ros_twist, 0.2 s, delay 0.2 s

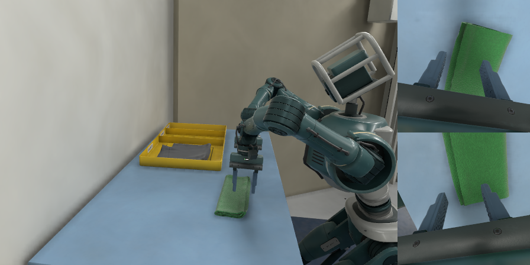R 370 -98 84, 1 19 -98, 100 -1 1, 53. L 376 121 83, 2 19 -98, 100 -1 2, 53. Base. Camera 383 1144 555, 15 -95 -26, -99 -16 2

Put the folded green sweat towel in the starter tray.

right_twist: {linear: {x: 0.025, y: 0.006, z: -0.001}, angular: {x: 0.35, y: 0.01, z: 0.00}}
right_gripper: {position: 0.050}
left_twist: {linear: {x: 0.020, y: 0.006, z: 0.001}, angular: {x: 0.36, y: -0.02, z: 0.00}}
left_gripper: {position: 0.049}
cmd_vel: {linear: {x: 0.000, y: 0.000}, angular: {z: 0.00}}
